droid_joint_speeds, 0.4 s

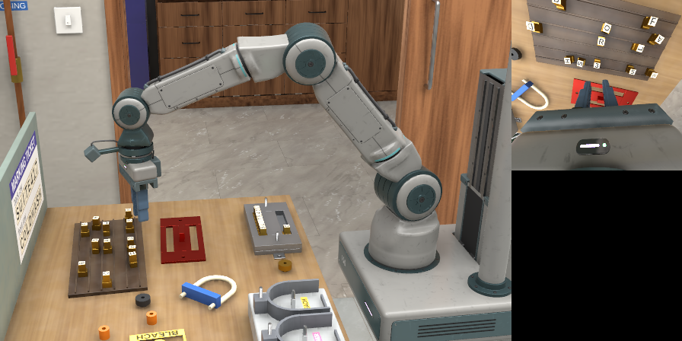R joints -9 32 -16 83 9 67 -27, 622 -20 92, -1 0 -100, 31 -95 0, 21. Torso joints 430. Base. Camera 578 1313 737, -13 -91 -39, -99 14 0

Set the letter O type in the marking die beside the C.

[0.09, 0.69, -0.10, -1.16, 0.20, 0.48, 0.83, 0.81, 0.000, 0.000, 0.000, 0.000]
